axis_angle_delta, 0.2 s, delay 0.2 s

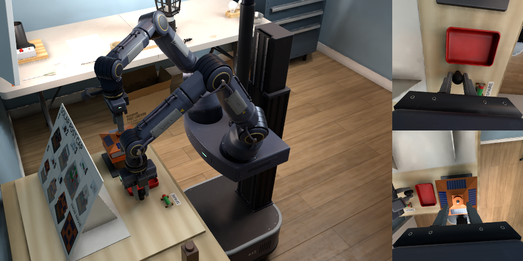R 495 13 186, 0 0 -100, 0 -100 0, 42. L 511 228 44, 0 0 -100, -100 -1 0, 25. Base. Camera 731 1054 978, -36 -69 -62, -88 47 -1

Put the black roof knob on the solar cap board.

right position: 0.2 -0.1 -3.3
left position: 0.0 -0.1 -0.9; gripper: 4.0
